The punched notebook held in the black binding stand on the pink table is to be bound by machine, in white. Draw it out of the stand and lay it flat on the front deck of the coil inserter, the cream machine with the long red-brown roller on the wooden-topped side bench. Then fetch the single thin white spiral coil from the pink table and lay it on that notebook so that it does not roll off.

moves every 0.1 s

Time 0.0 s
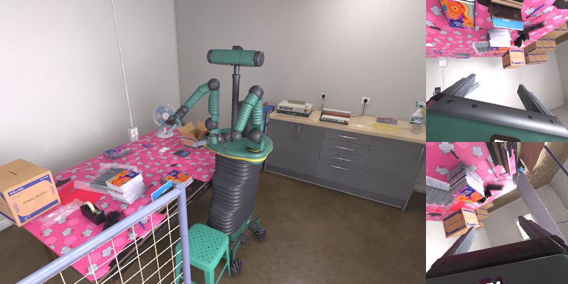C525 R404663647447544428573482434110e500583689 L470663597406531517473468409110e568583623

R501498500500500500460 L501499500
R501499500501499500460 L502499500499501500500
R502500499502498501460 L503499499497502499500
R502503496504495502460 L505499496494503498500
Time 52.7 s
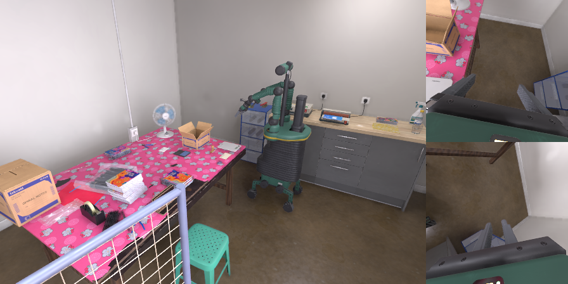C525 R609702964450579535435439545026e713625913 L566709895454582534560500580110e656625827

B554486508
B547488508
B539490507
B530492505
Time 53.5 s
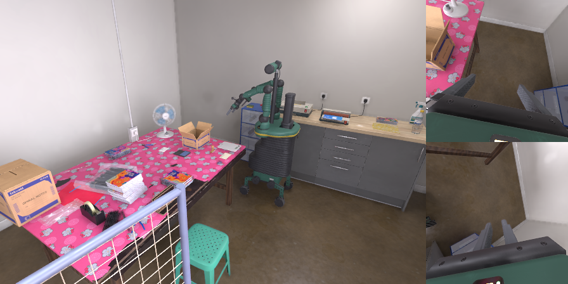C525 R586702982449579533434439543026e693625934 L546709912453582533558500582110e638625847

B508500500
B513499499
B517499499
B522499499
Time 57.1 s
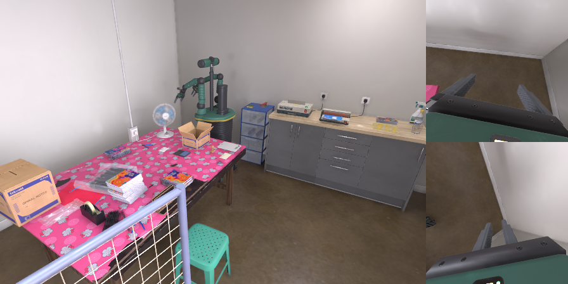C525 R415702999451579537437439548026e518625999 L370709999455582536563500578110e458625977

B554497498
B551497498
B547497498
B544498498
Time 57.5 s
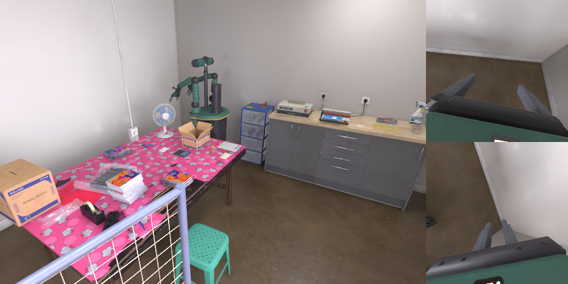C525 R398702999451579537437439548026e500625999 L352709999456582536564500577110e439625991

B540498498
B536498498
B532498499
B528499499
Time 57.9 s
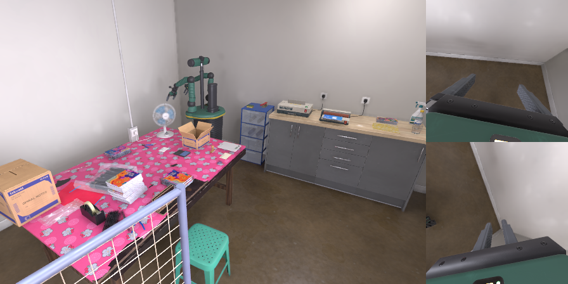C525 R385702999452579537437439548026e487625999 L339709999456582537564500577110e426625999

B524499499
B520499499
B515499499
B511500499
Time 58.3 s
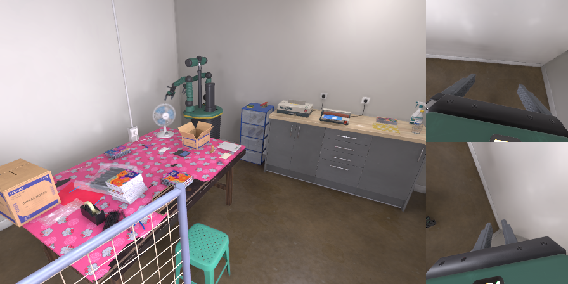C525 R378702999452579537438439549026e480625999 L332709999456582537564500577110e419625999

B506500500
B503500501
B504498507
B510497517
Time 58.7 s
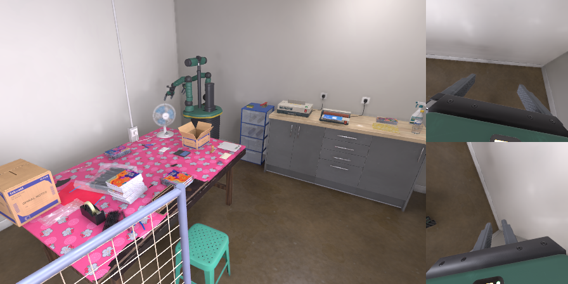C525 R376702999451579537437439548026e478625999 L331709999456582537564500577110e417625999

B516495527
B522494537
B528493547
B533492555
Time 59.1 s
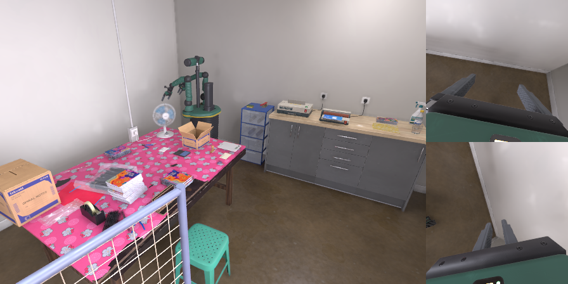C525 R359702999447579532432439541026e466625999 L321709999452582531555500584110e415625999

B537491562
B541490568
B544489572
B545489575
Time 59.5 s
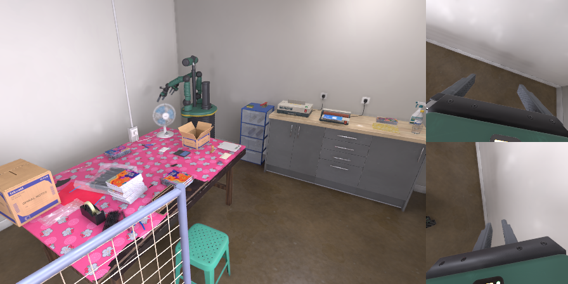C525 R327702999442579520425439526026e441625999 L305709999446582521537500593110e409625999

B546490577
B547490578
B546489577
B545489574
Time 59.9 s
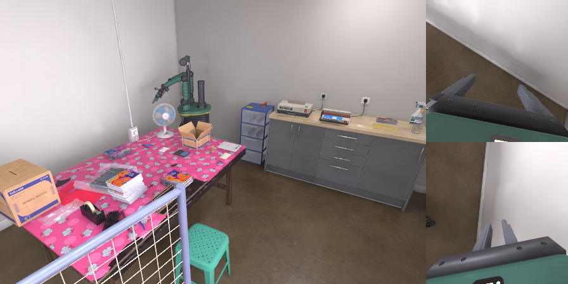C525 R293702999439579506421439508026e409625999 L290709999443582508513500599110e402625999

B542490570
B539491565
B535491558
B530492551
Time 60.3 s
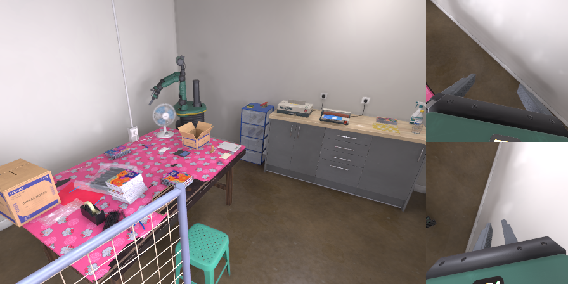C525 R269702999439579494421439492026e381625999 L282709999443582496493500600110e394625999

B524494542
B519495532
B513496522
B507498512
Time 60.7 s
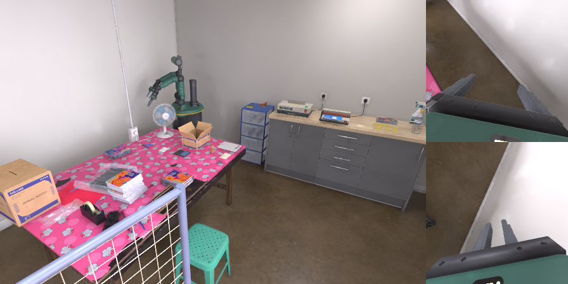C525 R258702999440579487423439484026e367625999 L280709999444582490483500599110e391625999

hold
hold
hold
hold
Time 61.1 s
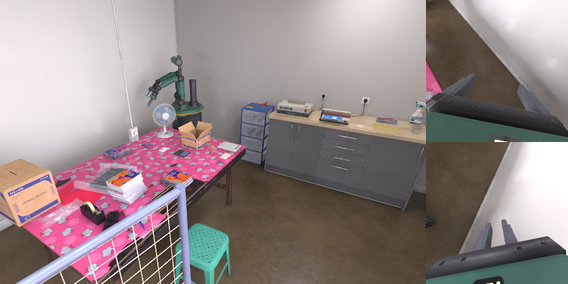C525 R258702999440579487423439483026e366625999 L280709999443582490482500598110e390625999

hold
hold
hold
hold
B502499502
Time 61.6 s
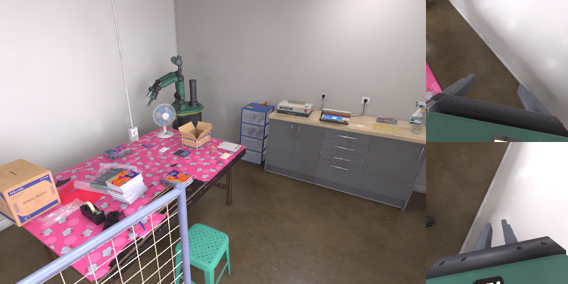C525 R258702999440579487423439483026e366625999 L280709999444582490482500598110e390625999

B507494508
B515488517
B523482526
B530477533
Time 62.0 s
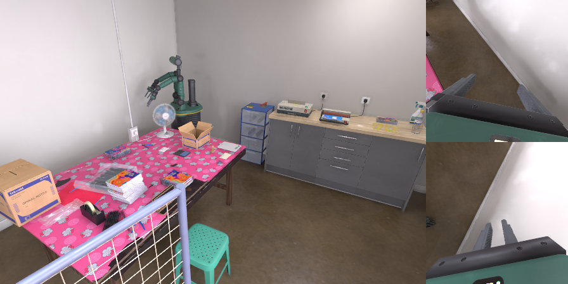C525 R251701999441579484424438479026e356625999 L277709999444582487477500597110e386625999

B536472540
B542469547
B547466553
B550463556
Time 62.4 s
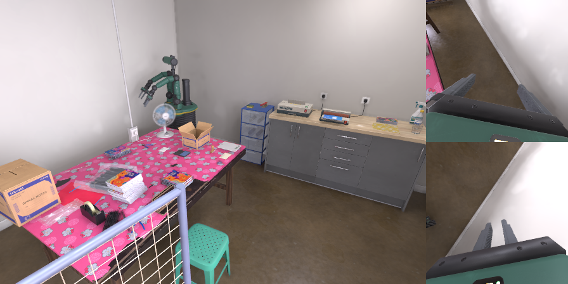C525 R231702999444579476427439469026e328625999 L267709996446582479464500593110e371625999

B553461559
B555461560
B555461560
B553462559
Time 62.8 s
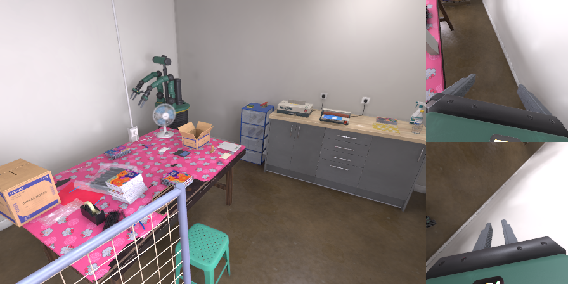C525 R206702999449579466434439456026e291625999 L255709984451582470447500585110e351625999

B550463556
B546466552
B542469547
B536473541
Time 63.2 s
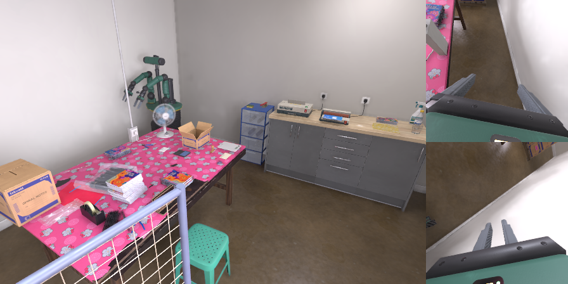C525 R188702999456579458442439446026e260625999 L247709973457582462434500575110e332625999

B529478534
B522483525
B515488517
B507494508
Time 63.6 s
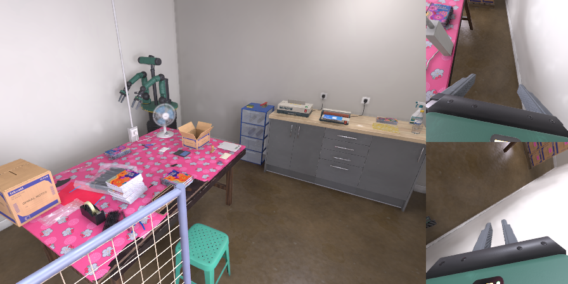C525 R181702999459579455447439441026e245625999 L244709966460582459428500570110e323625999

B503499502
B505501500
B510501501
B516501501
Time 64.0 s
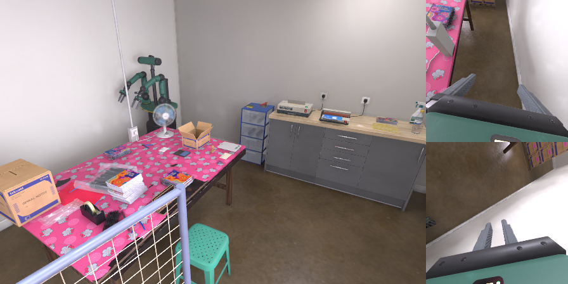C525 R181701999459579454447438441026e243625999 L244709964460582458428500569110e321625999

B521501502
B526501503
B530501503
B535501503
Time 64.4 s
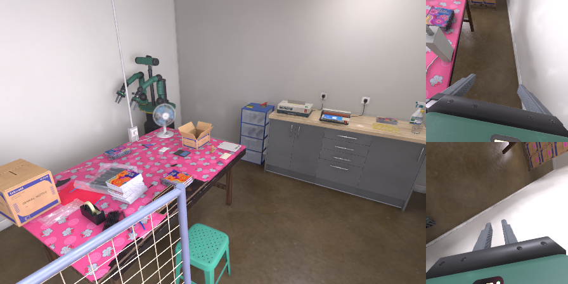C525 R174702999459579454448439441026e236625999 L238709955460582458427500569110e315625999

B539502504
B544503505
B548503505
B551502505
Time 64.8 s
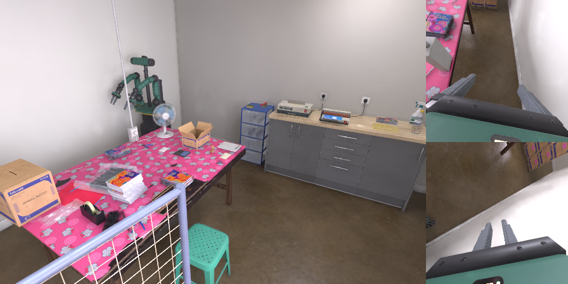C525 R164702988460579453449439440026e224625999 L228709938461582458427500568110e304625999

B554503506
B558503506
B561503506
B564503507
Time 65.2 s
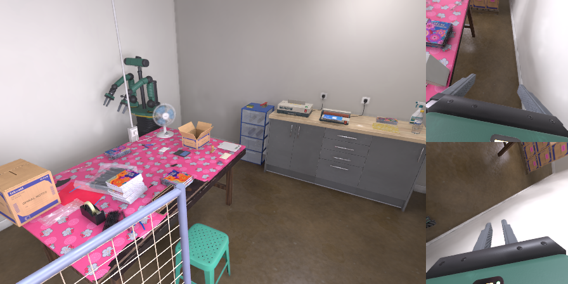C525 R150702965461579453450439439026e209625999 L216709917462582457425500566110e290625999

B566504507
B568504507
B570504507
B571504508
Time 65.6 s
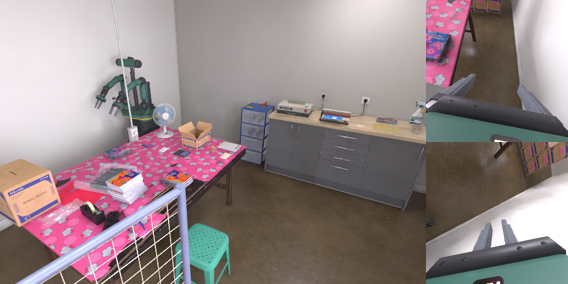C525 R135702937462579452451439438026e192625999 L202709891463582456424500565110e274625976

B572504508
B573504508
B574504508
B573503507
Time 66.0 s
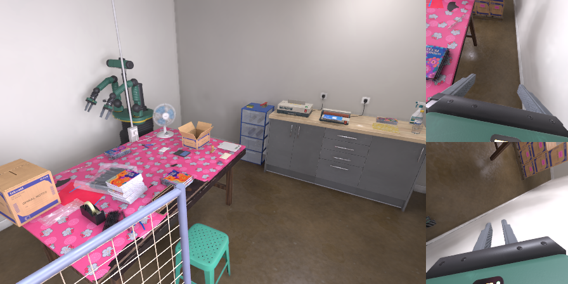C525 R120702907463579451452439437026e174625999 L188709862464582455422500563110e258625950

B573503507
B572504508
B571504508
B570504507
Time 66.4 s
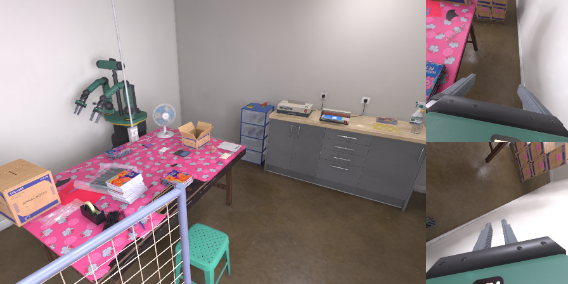C525 R105702877465579450454439436026e157625981 L174709834465582455421500561110e242625923

B568504507
B566504507
B564503507
B561503506
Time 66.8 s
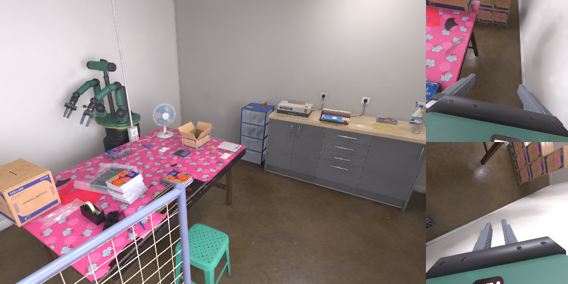C525 R092702849466579449455439435026e142625954 L162709807466582454420500559110e228625898

B557503506
B554503506
B551502505
B548502505
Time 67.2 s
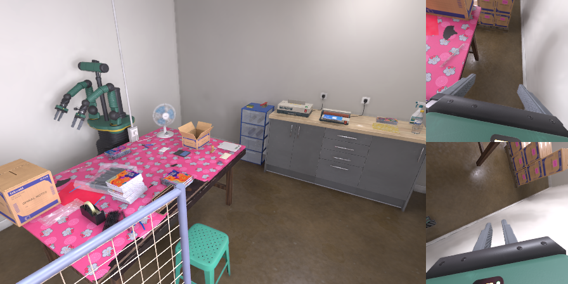C525 R082702826466579449457439434026e129625932 L152709785467582453418500558110e217625877

B543502505
B539502504
B535502503
B530502503
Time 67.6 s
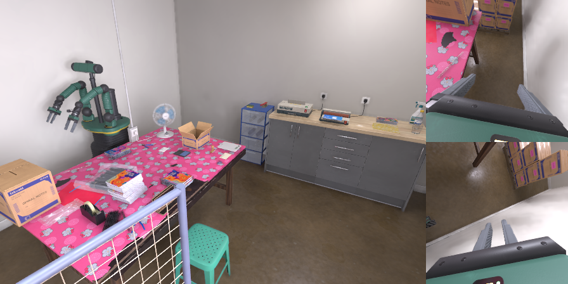C525 R074702809467579448457439433026e121625916 L145709769467582453418500557110e209625862

B525502503
B520501502
B516500502
B511500501
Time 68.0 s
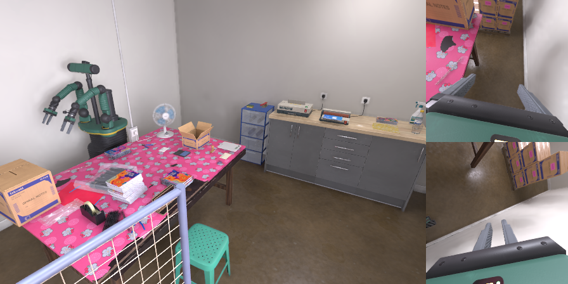C525 R071702800467579448458439433026e116625907 L142709761468582453417500556110e205625854

hold
hold
hold
hold
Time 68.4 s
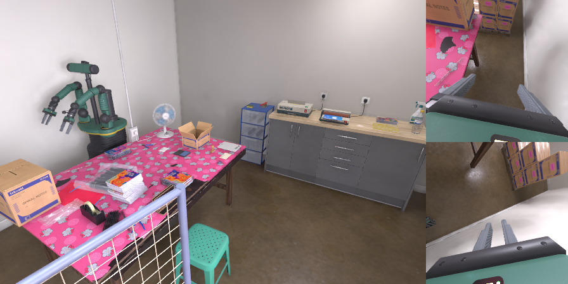C525 R071702799467579448458439433026e116625906 L142709760468582452417500556110e204625853

hold
hold
hold
hold
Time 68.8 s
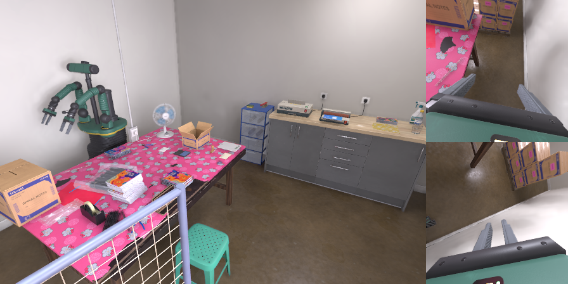C525 R070702799467579448458439433026e116625906 L142709760468582453417500556110e204625853

L504501498500501500460
L508506492500501500460
L515513485500503500460
L521518478500504500460
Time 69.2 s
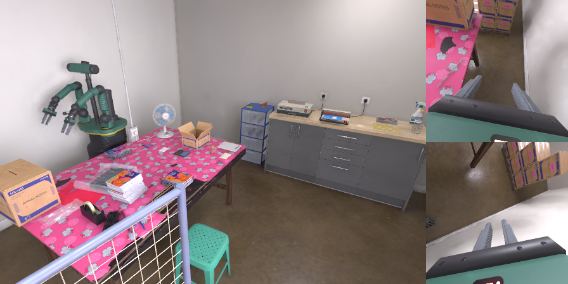C525 R070702799467579448458439433026e116625906 L145712756467582453419500558072e204625850

L526523472500505500462
L530526468500506499500
L532528467500507499500
L531528467500507499500
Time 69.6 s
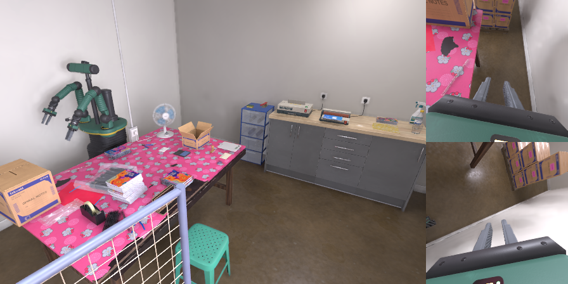C525 R070702799467579448458439433026e116625906 L157723743463583457424500565034e198626837

L531527467500507499500
L531527467500506500500
L531527468499506500500
L531527467499507500500
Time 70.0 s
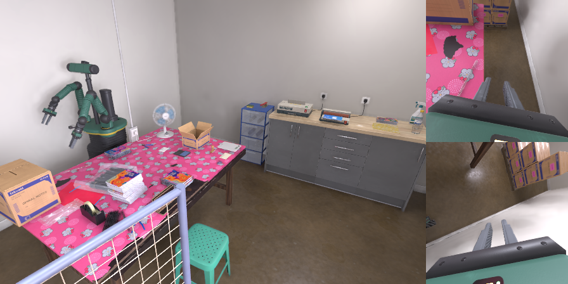C525 R070702799467579448458439433026e116625906 L170736729460583462430500572034e196632818

L531527467500507499500
L530528468500506499500
L528528469500506499500
L525528471499505500500
